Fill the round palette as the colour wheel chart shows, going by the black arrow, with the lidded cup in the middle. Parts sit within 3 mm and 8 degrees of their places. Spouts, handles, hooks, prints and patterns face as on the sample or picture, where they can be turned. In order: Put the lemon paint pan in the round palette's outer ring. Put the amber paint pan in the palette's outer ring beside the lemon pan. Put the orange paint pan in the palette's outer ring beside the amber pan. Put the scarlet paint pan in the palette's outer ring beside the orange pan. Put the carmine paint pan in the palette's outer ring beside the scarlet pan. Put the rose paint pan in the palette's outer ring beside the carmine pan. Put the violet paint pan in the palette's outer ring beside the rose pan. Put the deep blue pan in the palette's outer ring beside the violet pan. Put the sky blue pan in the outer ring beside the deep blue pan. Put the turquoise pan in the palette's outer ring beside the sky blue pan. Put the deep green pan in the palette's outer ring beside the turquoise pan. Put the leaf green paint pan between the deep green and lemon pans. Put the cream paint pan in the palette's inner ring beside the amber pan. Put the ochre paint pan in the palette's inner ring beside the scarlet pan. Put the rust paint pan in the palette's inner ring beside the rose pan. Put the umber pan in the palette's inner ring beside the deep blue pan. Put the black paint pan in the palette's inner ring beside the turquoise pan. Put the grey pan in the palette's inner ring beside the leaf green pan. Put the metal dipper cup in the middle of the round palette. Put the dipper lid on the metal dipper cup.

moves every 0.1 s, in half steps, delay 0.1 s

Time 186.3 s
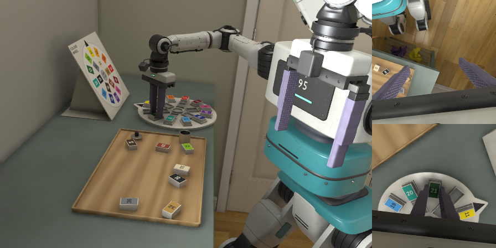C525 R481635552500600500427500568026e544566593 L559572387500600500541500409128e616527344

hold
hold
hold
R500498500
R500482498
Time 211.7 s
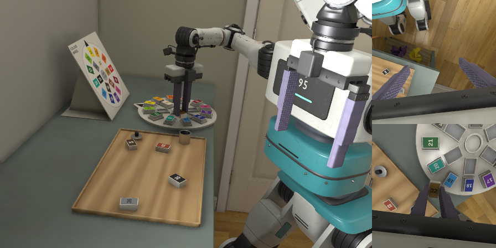C525 R504623537500600500581500558026e548564594 L559572387500600500541500409128e616527344

R502500607502552500500e585492515
R500500607502550500500e572490507
R502500607502550500500e561494503
R502500607502552500500e551498500
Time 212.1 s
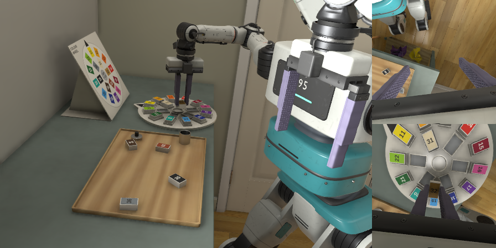C525 R504623561500600499597500523026e567562598 L559572387500600500541500409128e616527344

R502502605502550500500
R500510595502544500500
R500518581502536502500
R500526555502524502500
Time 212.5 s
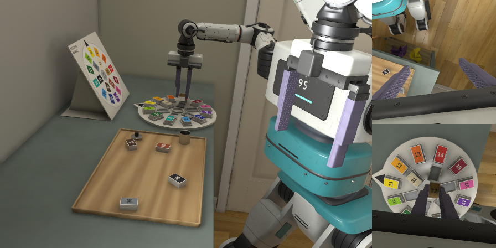C525 R504625583500600499599500487026e577561598 L559572387500600500541500409128e616527344

R500528528502514500500
R500518510
R500506502500502500500
hold
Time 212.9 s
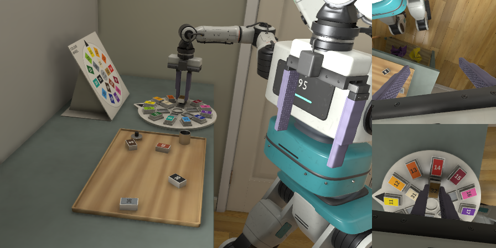C525 R504630588500600500597500477026e579561598 L559572387500600500541500409128e616527344

hold
R500510498
R500520498e498506500
R500522498e498506500
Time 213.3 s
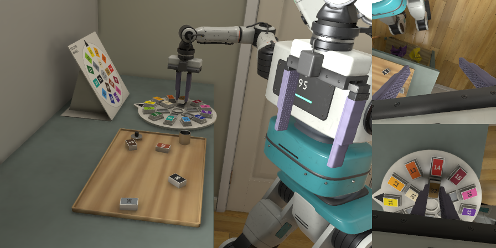C525 R504631588500600500597500477026e579561598 L559572387500600500541500409128e616527344

R500518498e498504500
R500514500e498502500
R500510500e498504500
Re500502500
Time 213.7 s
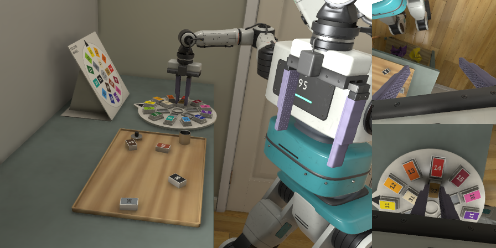C525 R504635588500600500597500477026e579562598 L559572387500600500541500409128e616527344

hold
hold
hold
R500502500500500500511
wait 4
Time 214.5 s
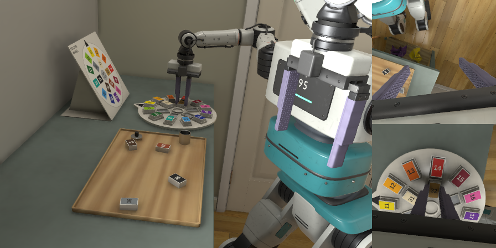C525 R504635588500600500597500477026e579562598 L559572387500600500541500409128e616527344

hold
R500486498
R499462492
R496454472500492500500
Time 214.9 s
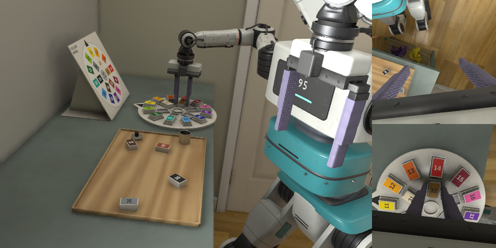C525 R504634588500600500597500477037e579562598 L559572387500600500541500409128e616527344

R491462443500478500500
R487476417500466500500e468508503
R487488401500454500500
R486496395500448500500
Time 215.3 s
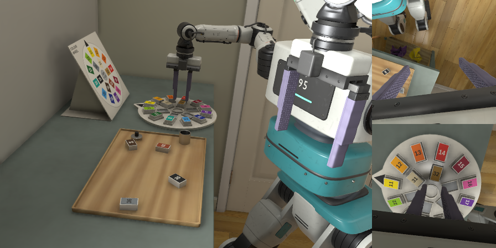C525 R503626576500600500600500492037e575562598 L559572387500600500541500409128e616527344

R486502393500446498500
R486502393498446498500
R486500393498446500500
R486500393498446500500
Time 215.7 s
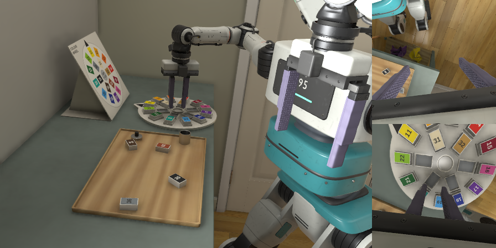C525 R500626553500600501595500532037e560563597 L559572387500600500541500409128e616527344

R486500393500446500500
R486500393500446500500
R484500393498448500500
R484500393498448500500
